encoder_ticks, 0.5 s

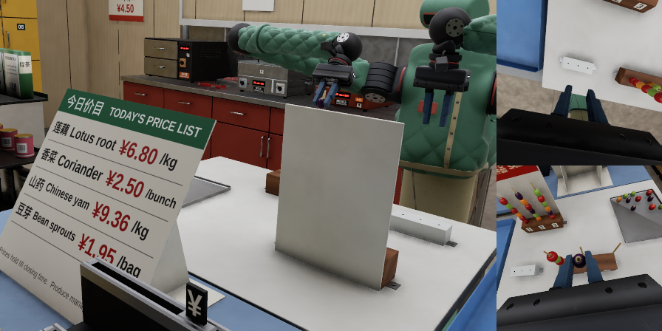R joints 122 64 -105 138 64 -80 -98, 650 -259 285, 71 -5 -71, -8 -100 0, 23. L joints 107 33 -90 101 -74 96 -121, 745 58 289, 0 0 -100, -16 -99 0, 28. Torso joints 610. Base. Camera 1923 207 476, -84 -46 -28, -49 87 5
3433,2771,850,3618,2779,1139,928,23,3269,2429,1021,3202,1202,3139,675,28,610,0,0,2048

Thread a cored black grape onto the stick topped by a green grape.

3414,2761,850,3576,2767,1160,904,20,3269,2429,1021,3202,1201,3139,675,28,610,0,0,2048
